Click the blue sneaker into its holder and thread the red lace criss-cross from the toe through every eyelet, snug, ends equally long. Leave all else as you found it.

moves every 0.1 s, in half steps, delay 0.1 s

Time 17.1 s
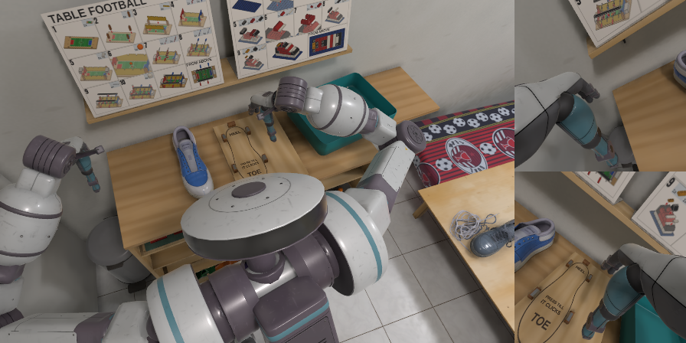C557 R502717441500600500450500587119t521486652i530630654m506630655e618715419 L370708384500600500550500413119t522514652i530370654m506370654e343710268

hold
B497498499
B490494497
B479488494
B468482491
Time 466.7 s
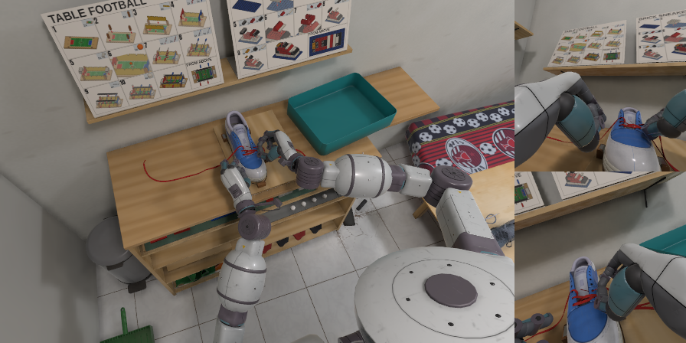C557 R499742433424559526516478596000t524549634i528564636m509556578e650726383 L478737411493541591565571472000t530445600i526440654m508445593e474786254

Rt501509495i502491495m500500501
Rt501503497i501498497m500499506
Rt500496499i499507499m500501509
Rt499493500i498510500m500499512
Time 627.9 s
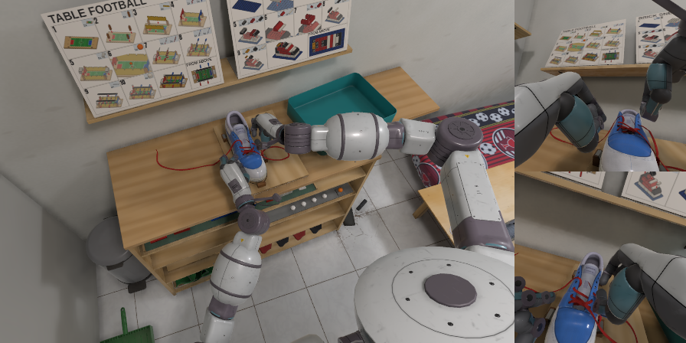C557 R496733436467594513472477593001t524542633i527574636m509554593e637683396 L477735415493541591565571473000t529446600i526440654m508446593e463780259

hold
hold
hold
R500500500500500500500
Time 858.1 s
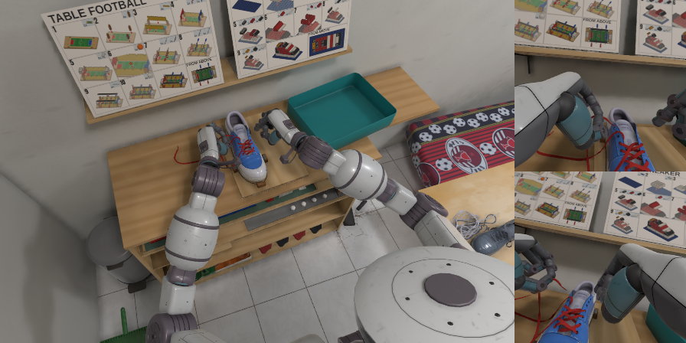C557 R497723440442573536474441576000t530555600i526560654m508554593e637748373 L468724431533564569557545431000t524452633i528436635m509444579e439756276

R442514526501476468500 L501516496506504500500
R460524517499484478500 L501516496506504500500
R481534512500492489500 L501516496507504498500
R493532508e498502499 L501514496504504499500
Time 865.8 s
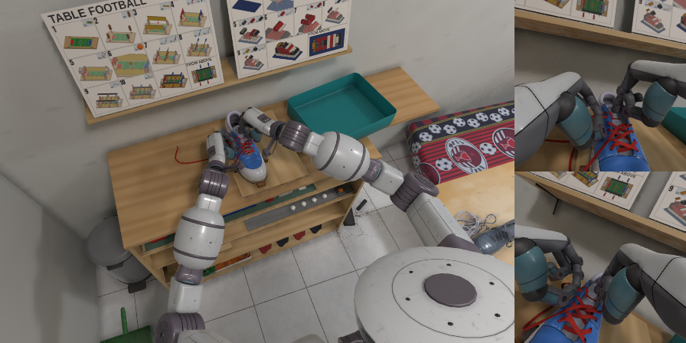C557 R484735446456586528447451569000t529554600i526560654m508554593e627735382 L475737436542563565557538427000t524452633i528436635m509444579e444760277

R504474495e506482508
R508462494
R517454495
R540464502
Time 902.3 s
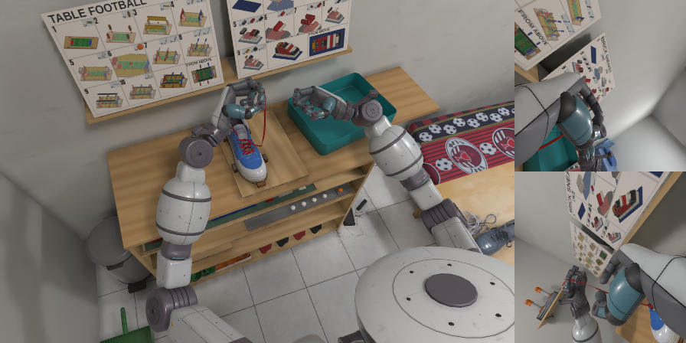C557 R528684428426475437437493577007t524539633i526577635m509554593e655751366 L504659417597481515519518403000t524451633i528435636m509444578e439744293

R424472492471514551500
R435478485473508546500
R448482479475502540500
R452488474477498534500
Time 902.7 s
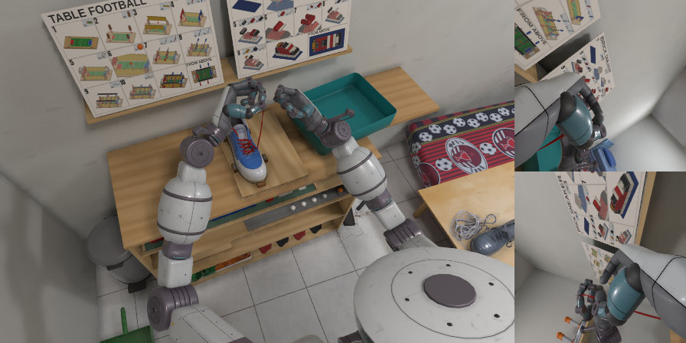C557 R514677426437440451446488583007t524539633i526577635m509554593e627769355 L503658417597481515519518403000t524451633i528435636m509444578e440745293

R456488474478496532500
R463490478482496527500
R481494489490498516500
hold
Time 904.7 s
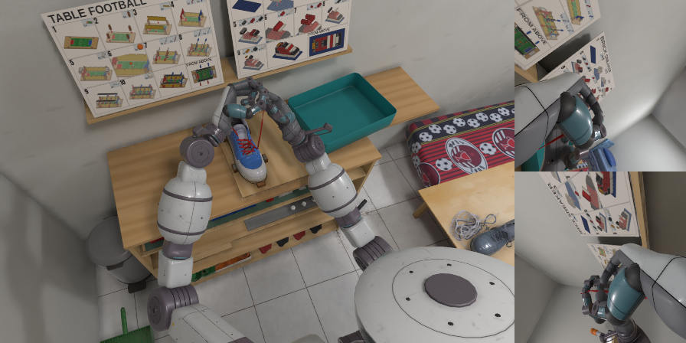C557 R503672420453422459447488584007t524539633i526577635m509554593e601777342 L503659416597481516519518403000t524451633i528435636m509444578e440745293

R488486492
R494494494
R499498497
hold
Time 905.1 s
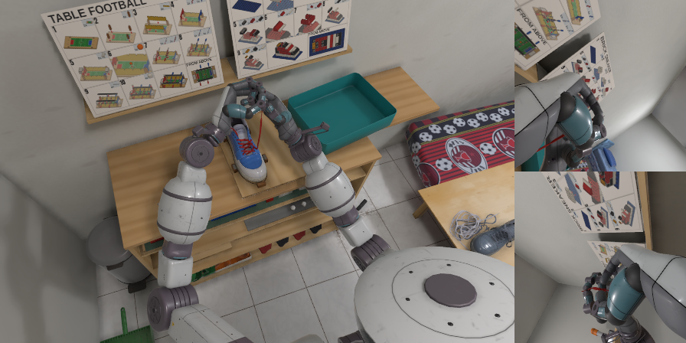C557 R501669419453422459447488584007t524539633i526577635m509554593e599776343 L503659416597481516519518403000t524451633i528435636m509444578e440745293

R500500500t500501500i500499500
Rt500505500i500495500
hold
Ri501495500
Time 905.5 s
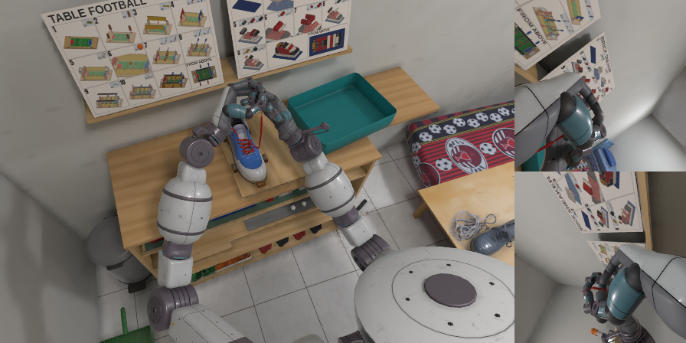C557 R501669418453422459447488584003t524541633i527575635m509554593e599776343 L503659416597481516519518403000t524451633i528435636m509444578e440745293

Rt500503500i501495500
Ri501495500
Rt500503500i500495500
Rt500504500i500495500
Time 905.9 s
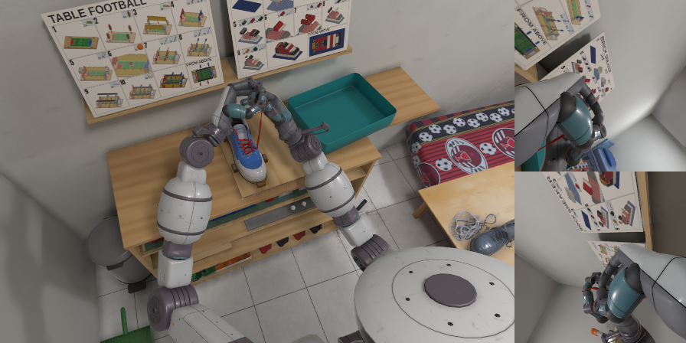C557 R501669418453422459447488584000t524545633i528569635m509554593e599776343 L503659416597481516519518403000t524451633i528435636m509444578e440745293

Rt500504500i500496500
Rt500504500i501496499
Rt500504500i501496499
Rt500505500
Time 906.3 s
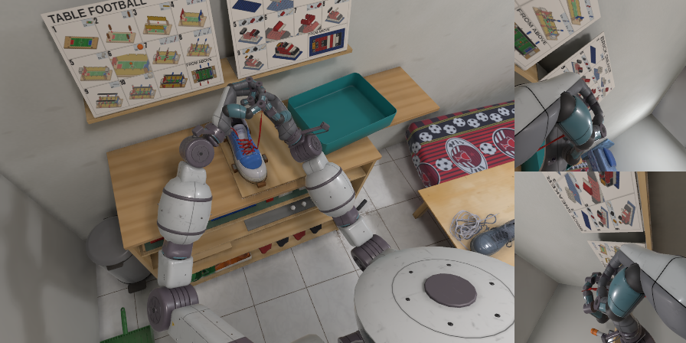C557 R501669419453422459447488584000t524548634i528565636m509554593e599776343 L503659416597481516519518403000t524451633i528435636m509444578e440745293

hold
Rt500503498
Rt501505496i501494496m500500497
R502500501t501507495i501493495m500499496
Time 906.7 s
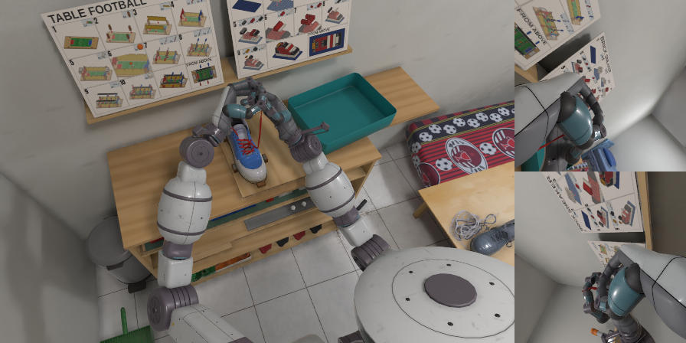C557 R501669419453422459447488584000t524549635i528565636m509554593e599776343 L503659416597481516519518403000t524451633i528435636m509444578e440745293

R504500501t501507496
Rm500500496
Rm500500496
Rm500500496
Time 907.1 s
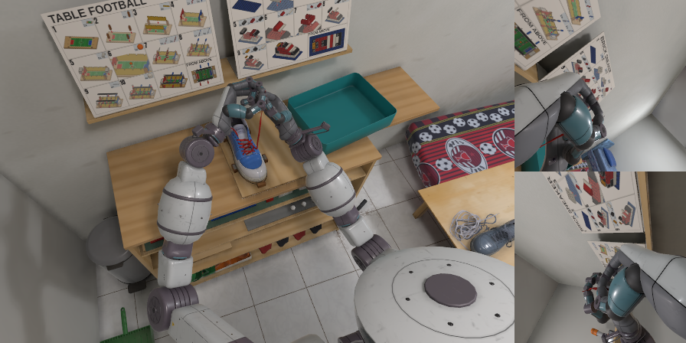C557 R501669419453422459447488584000t524549634i528564636m509554587e599776343 L503659416597481516519518403000t524451633i528435636m509444578e440745293

Rm500500496
Rm500500496
Rt501508496i502492496m500500496
Rt501511494i502490494m500501497
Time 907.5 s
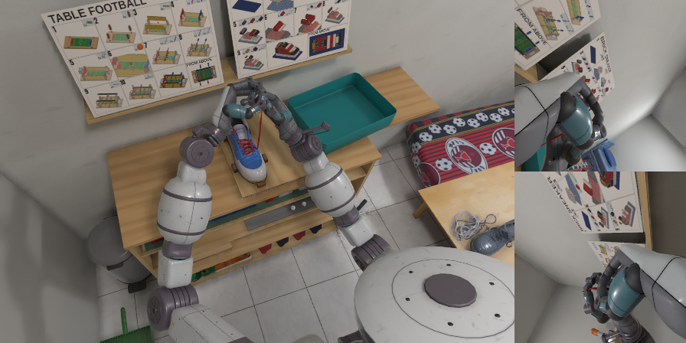C557 R501669419453422459447488584000t524549634i528564636m509554582e599776343 L503659416597481516519518403000t524451633i528435636m509444578e440745293

Rm500501498
Rt501511494m500501498
Ri502490494m500501499
Rm500501499
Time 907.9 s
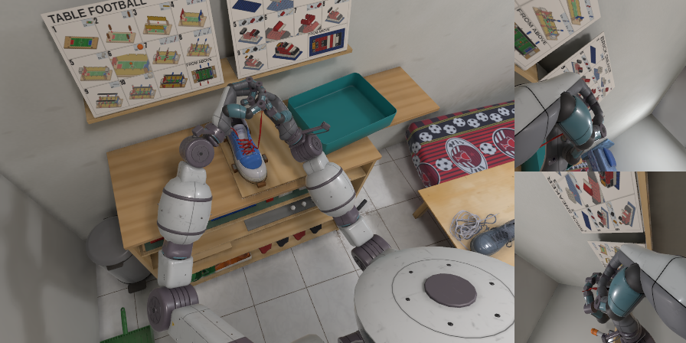C557 R501669419453422459447488584000t524549634i528564636m509555579e599776343 L503659416597481516519518403000t524451633i528435636m509444578e440745293

hold
hold
hold
hold
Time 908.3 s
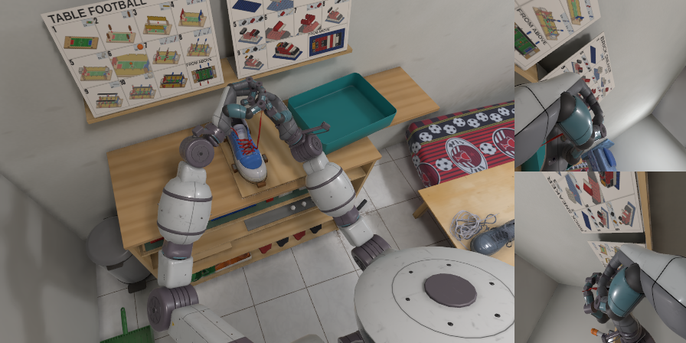C557 R501669419453422459447488584000t524549634i528564636m509556579e599776343 L503659416597481516519518403000t524451633i528435636m509444578e440745293

Lm500500501
Lt500500499i500500499m500501505
Lt500504500i499494500m500502509
Lt500506500i499491500m500500508
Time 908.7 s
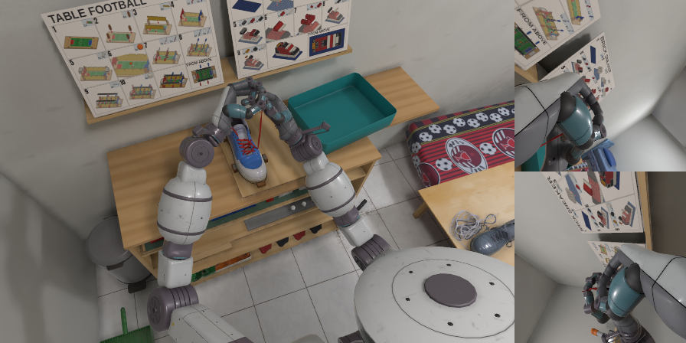C557 R501669419453422459447488584000t524549634i528564636m509556579e599776343 L503659416597481516519518403000t524451633i528435635m509445581e440745293

Lt500506500m500500506
hold
Lt500501500m499500505
hold
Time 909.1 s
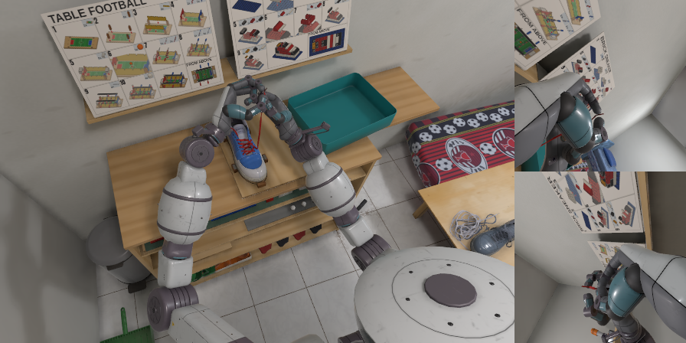C557 R501669419453422459447488584000t524549634i528564636m509556579e599776343 L503659416597481516519518403001t524457633i527426636m509446589e440745293

hold
Lm500500501
hold
hold
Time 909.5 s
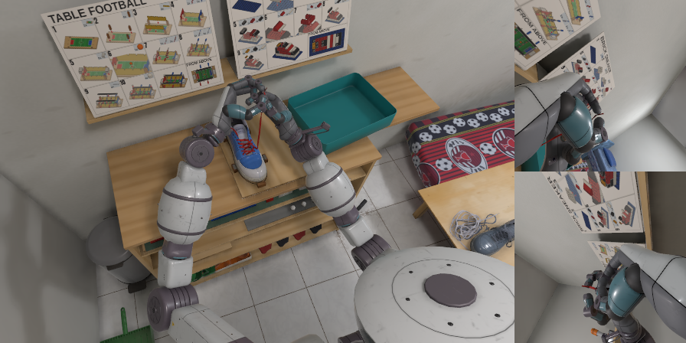C557 R501669419453422459447488584000t524549634i528564636m509556579e599776343 L503659416597481516519518403001t524457633i527426636m508446593e440745293

L494500500
L480498497
L466496494
L460492492
L466488494
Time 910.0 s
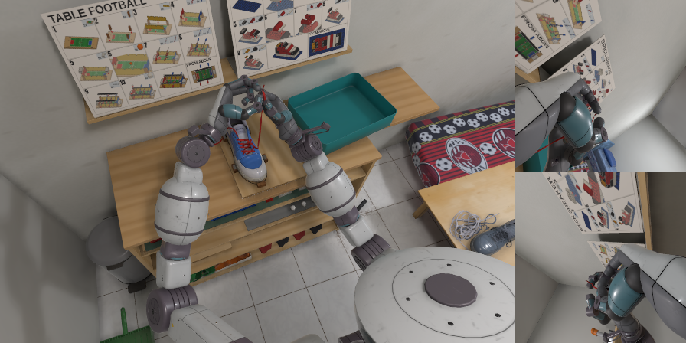C557 R501669419453422459447488584000t524549634i528564636m509556579e599776343 L500658416597481516519518403001t524457633i527426636m508446593e439745292

L482492498
hold
R500500500
hold
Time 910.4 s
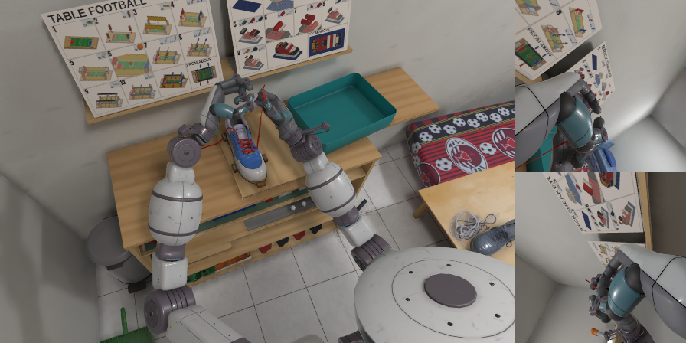C557 R501669419453422459447488584000t524549634i528564636m509556579e599776343 L495657415597481516519518403001t524457633i527426636m508446593e438744292

hold
hold
hold
L502500501
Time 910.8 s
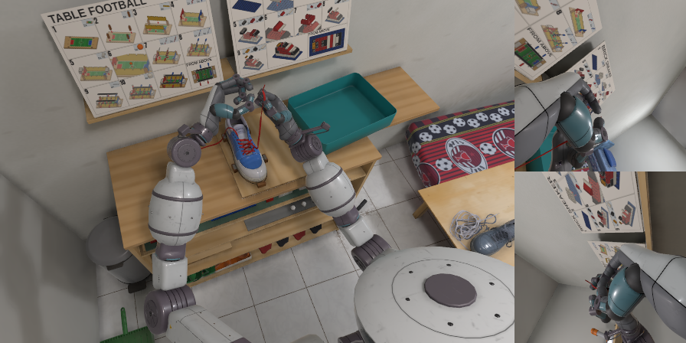C557 R501669419453422459447488584000t524549634i528564636m509556579e599776343 L495657415597481516519518403001t524457633i527426636m508446593e438744292

hold
hold
hold
hold
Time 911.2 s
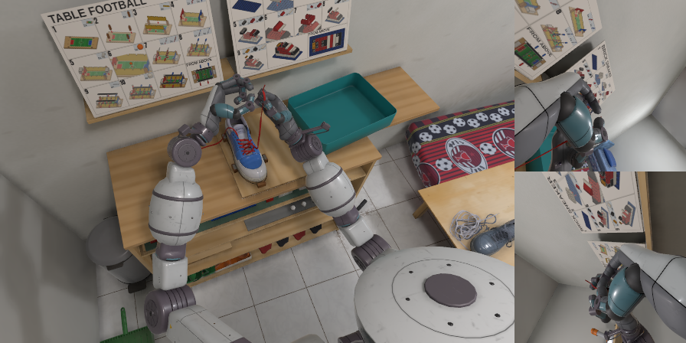C557 R501669419453422459447488584000t524549634i528564636m509556579e599776343 L495657415597481516519518403001t524457633i527426636m508446593e438744292

R504502499501500496500 L496500499
R520510499507504479500e574490531 L475500487
R538518501515510459500e636476553 L454500475
R551520501517512447500e668458565 L445506470499498502500
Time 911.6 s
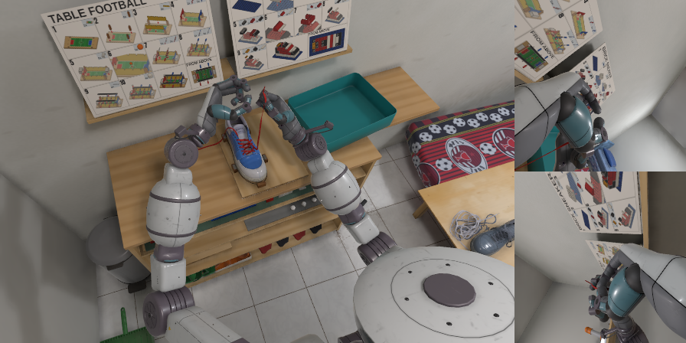C557 R503671418445428458447490585000t524549634i528564636m509556579e605776345 L492657414597480516519518403001t524457633i527426636m508446593e437744291

R552518497518512445500e665444561 L449514471498494506500
R547520500520512445500e644438549 L451528472493484514500
R540524502520514444500e632426547 L454544473486472527500
R534526506522512444500 L459554473483464534500
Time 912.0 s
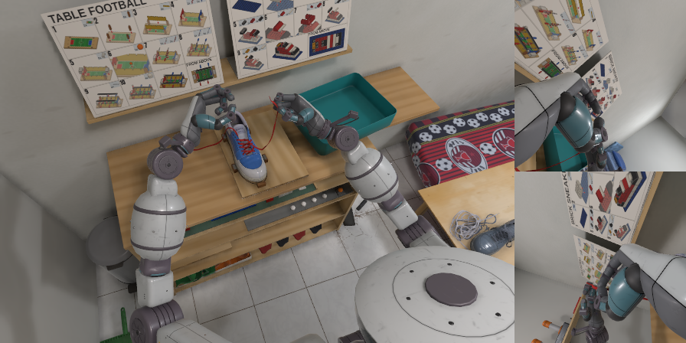C557 R512677419419460457453499588000t524549634i528564636m509556579e637766357 L481662408596488524526515405001t524457633i527426636m508446593e431743281

R531528509524510445500 L463558472485460537500
R526532518528508446500 L468560476485460537500
R519536524532506448500 L469562478483462536500
R511540527532506448500 L473564486483462536500
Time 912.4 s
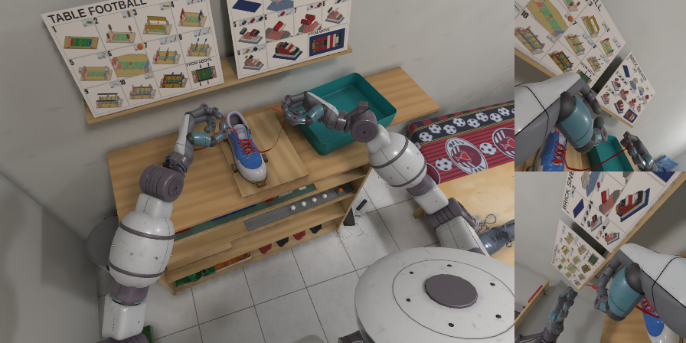C557 R518685421408502460460499592000t524549634i528564636m509556579e658749366 L474675404585517550548514414001t524457633i527426636m508446593e416729259

R505542527532506446500 L479566493483462536500
R501542528532504446500 L487568502491466537500
R499540527533504448500 L492568510499472538500e515532501
R492542527531504449500 L500572519503476539500e523542513
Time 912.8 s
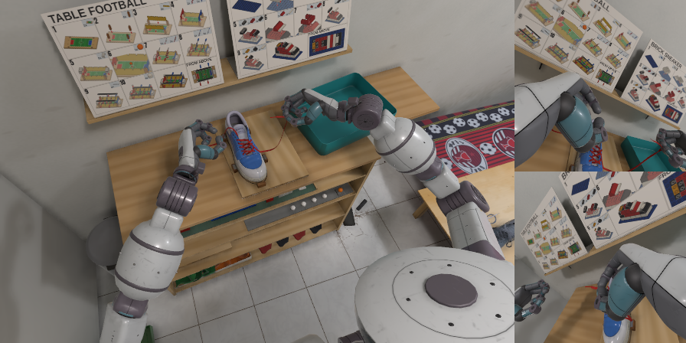C557 R519696427416544468462493592000t524549634i528564636m509556579e663734373 L469690403562540567564523427001t524457633i527426636m508446593e414729253

R485544524529504449500 L506574524505478540500
R480544525526502450500 L511576529507478541500
R476544525524500451500 L512578532507478541500
R470546525523500453500 L514576533507478541500e551566529
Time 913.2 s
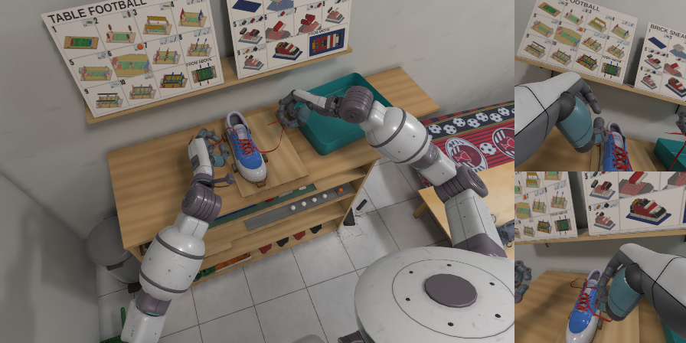C557 R517706433437576482460488591000t524549634i528564636m509556579e659724381 L469706409537552577566544439001t524457633i527426636m508446593e420739256

R464548523523500453500 L514574533507478541500
R462548523523502453500 L509550522505484527500
R460548522523502455500e430460530 L504524508
R460548522523500455500 L500502500
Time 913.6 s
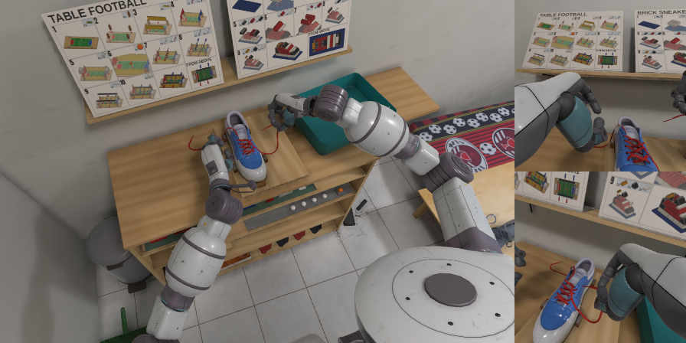C557 R511717439466594495456488589000t524549634i528564636m509556579e646716388 L470718415515554583561561449001t524457633i527426636m508446593e430752261

R462548523521500454500 L500498500499500502500
R473534516516500467500 L500498500
hold
R500502500
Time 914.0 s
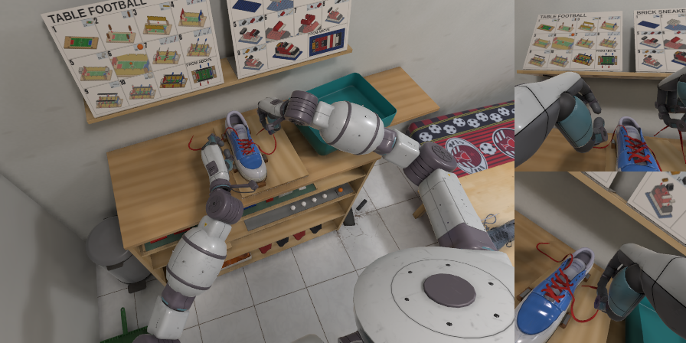C557 R506726444492599507452490587000t524549634i528564636m509556579e631709392 L469718414514555582561561449001t524457633i527426636m508446593e431752261

hold
L500500500
hold
hold
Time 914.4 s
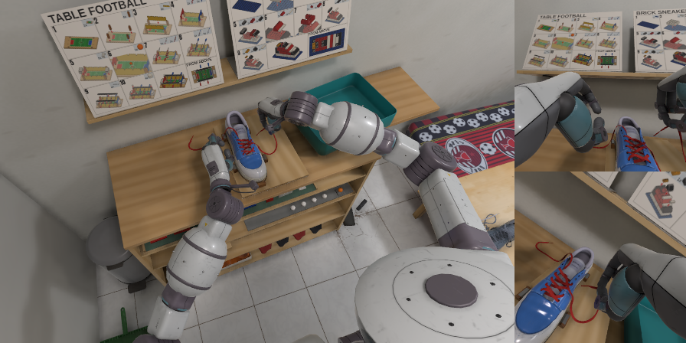C557 R506726444492599508453489587000t524549634i528564636m509556579e631709392 L470718414514555582561561449001t524457633i527426636m508446593e431752261

R498502499 L499502502
hold
hold
L498500499
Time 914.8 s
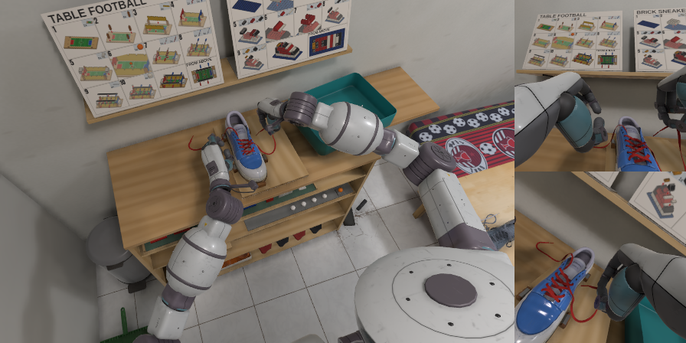C557 R506726444492599508453489587000t524549634i528564636m509556579e631709392 L470719415514555582561561449001t524457633i527426636m508446593e431752261

hold
hold
hold
hold
Lt508497502i500496502m500500503
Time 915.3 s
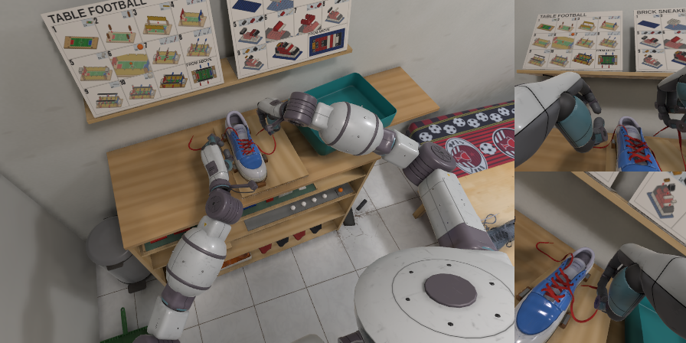C557 R506726444492599508453489587000t524549634i528564636m509556579e631709392 L469719415514555582561561449001t524457633i527426636m508446593e431752261

Lt535481501i498464512m499497524
Lt553462490i501432507m497455558
Lt551444474i509417489m497390546
Lt523438461i509438478m499370504
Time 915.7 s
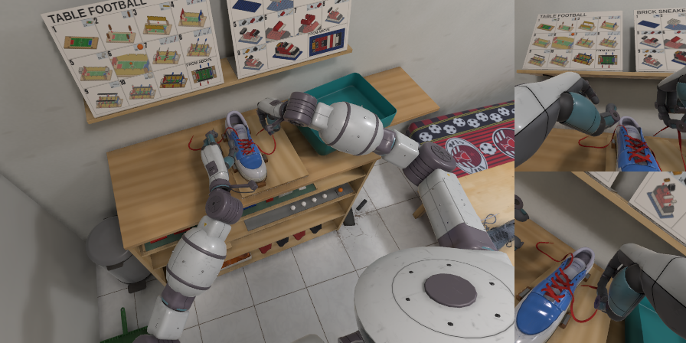C557 R506726444492599508453489587000t524549634i528564636m509556579e631709392 L469719415514555582561561449012t568433632i526375648m506427639e431752261

Lt498449463i509469481m501408474
Lt494472476i505489491m501471483
Lt493490492i500504505m500496496
Lt497511508i492536525m499531520
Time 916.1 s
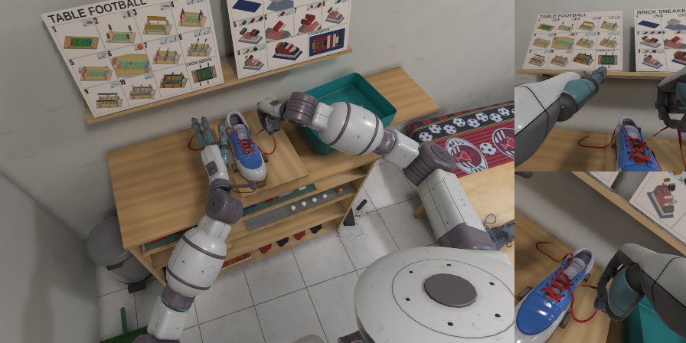C557 R506726444492599508453489587000t524549634i528564636m509556579e631709392 L469718415514555582561561449033t581375591i537329626m506315631e431752261

Lt488530518i489576532m499594517
Lt475547516i492597520m502623474
Lt460554501i498577503m503592445
Lt466540493i501541495m503538450
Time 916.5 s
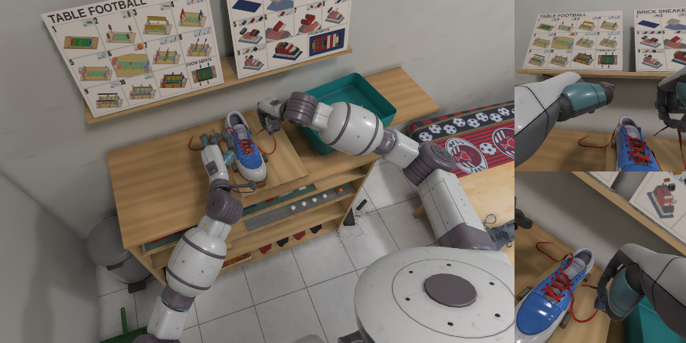C557 R506726444492599508453489587000t524549634i528564636m509556579e631709392 L469719415514555582561561449000t560410609i524414659m506429632e431752261

Lt479524492i501513497
Lt488508494i500501500m501502492
R500500500500502500500 L502500501t491503496
R500502500497508501500 L511502523491508507500t496501497
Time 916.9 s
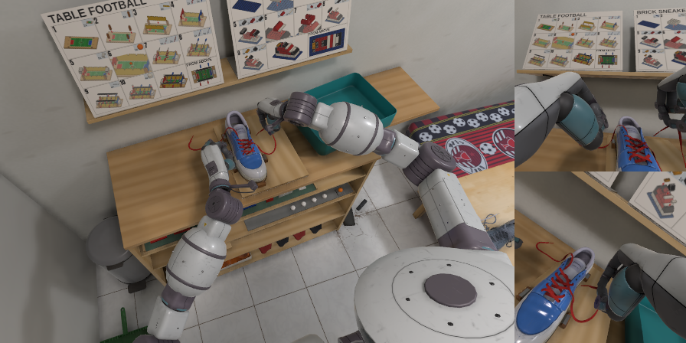C557 R506726444492599508453489587000t524549634i528564636m509556579e631709392 L469719415514555582561561449000t533445603i525437655m509445595e431752261

R497504501494516504500 L522504552480520520500t498501498
R495508502492520506500 L527504573473528528500e458406574
R496510501492522506500 L529506578470530530500t499500498i500502499e464398583
R496508501492522506500 L532504577470530532500t499499499e475400589
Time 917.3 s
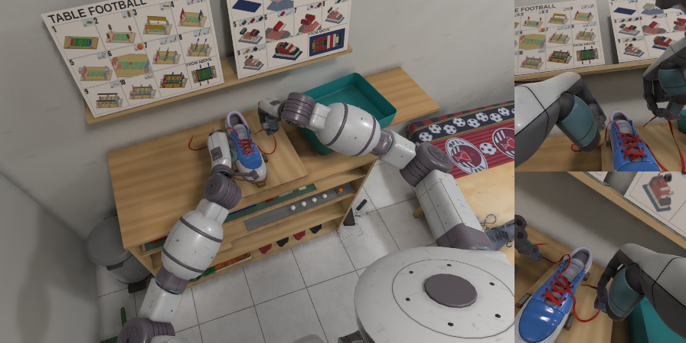C557 R505727444490599504463492593000t524549634i528564636m509556579e629710392 L474720425516568572543561433000t531446601i526440654m509446593e426742271

R498508499494522506500 L532504575470530532500i500501500e488404591
R496508499494522506500 L528506565473526527500i500501500e499418580
R496506501492522506500 L520510552481520519500i500501500e506438561
R496506501492522504500 L511520534488514510500i500501500
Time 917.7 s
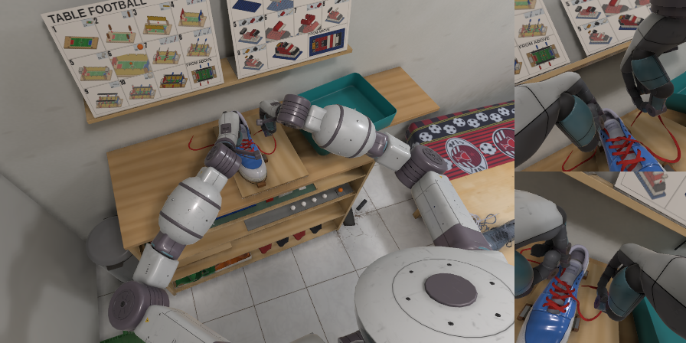C557 R504729443485599501479496598000t524549634i528564636m509556579e625712392 L481722439512583554517552416000t530445600i526440654m509446593e424723289

R496506501494522504500 L502526518494506504500i500501500
R496506499495516502500 L500530506
L499530504
L499520504
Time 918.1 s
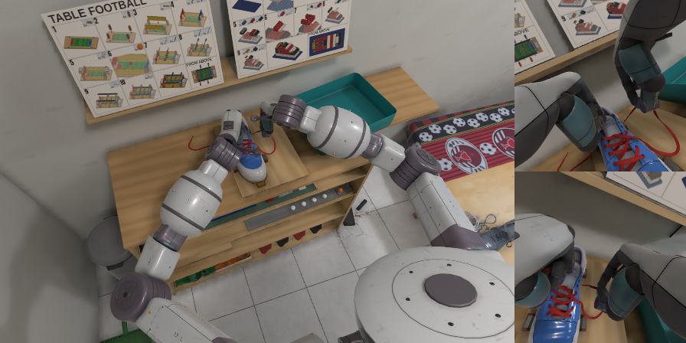C557 R503730443483599498492500600000t524549634i528564636m509556579e622714392 L481728443511586550512549414000t530445600i526441654m509446593e425721293

hold
hold
L501500498
hold
hold
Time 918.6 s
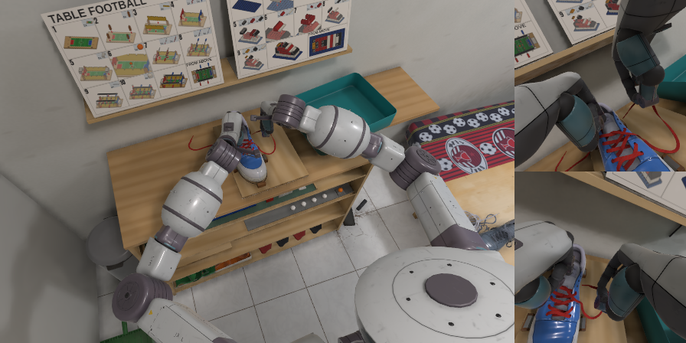C557 R504730443483599498492500600000t524549634i528564636m509556579e621714392 L481730443511586551512549414000t530445600i526441653m509446593e425722293

L502500501
R502500501 L502498501
L502498501
hold
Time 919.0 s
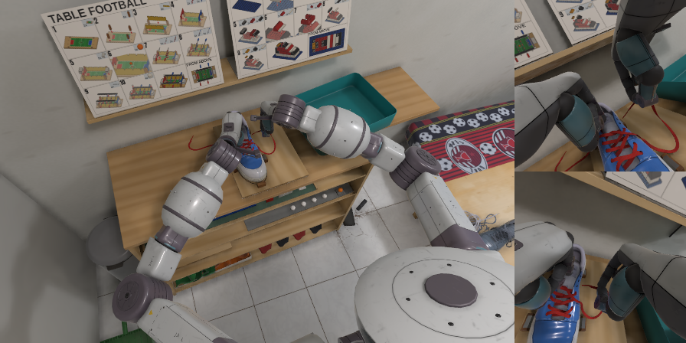C557 R504730443483599499492500600000t524549634i528564636m509556579e621714392 L481730443511586551512549414000t530445600i526441653m509446593e425722293

hold
hold
R498502499 L501508503
R497504497 L501516504
R495504496 L501520504
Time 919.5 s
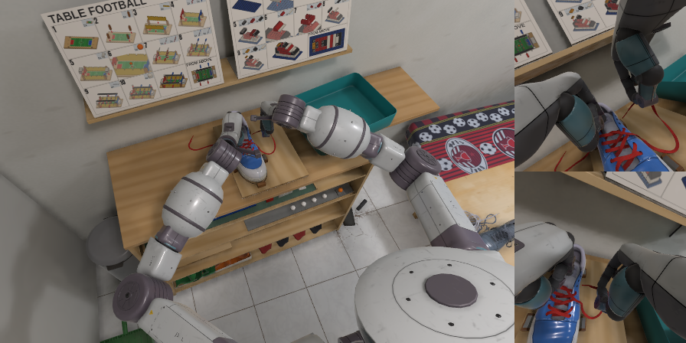C557 R504730443483599498492500600000t524549634i528564636m509556579e621714392 L482731443512586551512549414000t530445600i526441653m509446593e426722293

R494504498 L501520504
R494504498 L501520504
R494504498 L501520504
R496502499 L499512504
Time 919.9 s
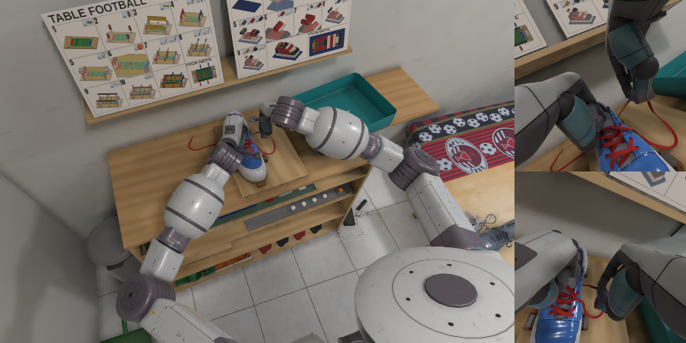C557 R502731443483599498492500600000t524549634i528564636m509556579e621714391 L482735444511585551512549414000t530445600i526441653m509446593e427725293

hold
hold
hold
R496504499
R492506499
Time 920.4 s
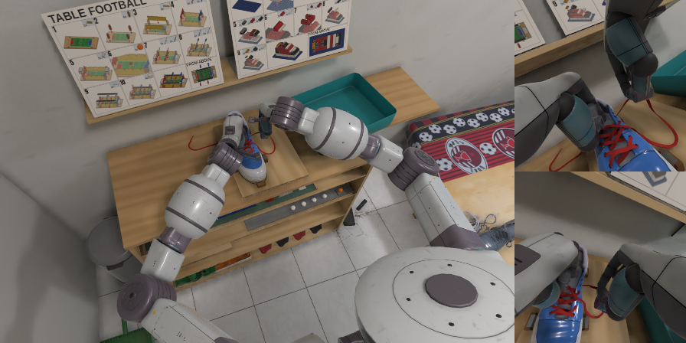C557 R502731443483599499492500600000t524549634i528564636m509556579e620714391 L482736445511586551512549414000t530445600i526441653m509446593e427725293

R490506499
R490504499 Lt499500500
R490506499
R492506499
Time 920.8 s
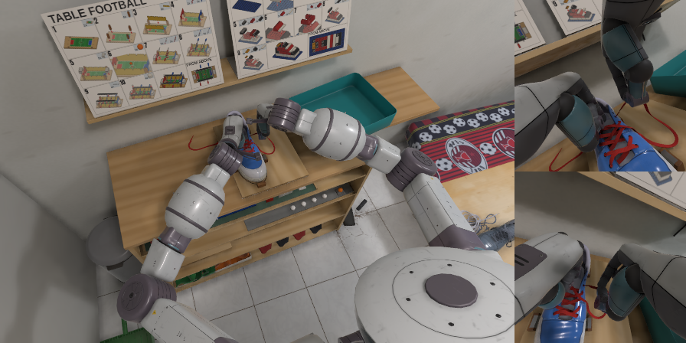C557 R500732442483599499492500600000t524549634i528564636m509556579e619715391 L482735445511586550512549414000t530445600i526441653m509446593e427725293

R494506498 L500502500
R496506499e501496503
R496504499 Lt500501500
R498502499
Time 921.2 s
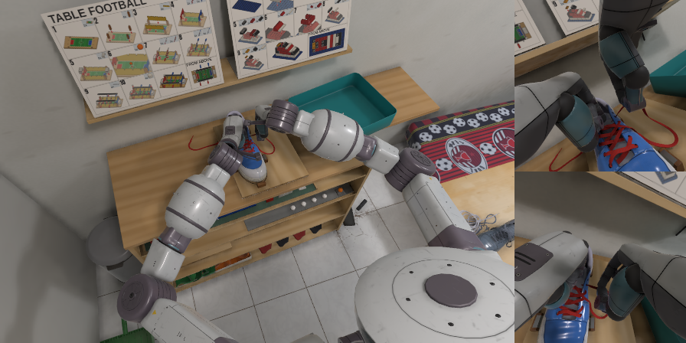C557 R499733442483599499492500600000t524549634i528564636m509556579e618715391 L482736445511586550512549414000t529445600i526441653m509446593e427725293

R498502499
hold
hold
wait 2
R498504499499502510500
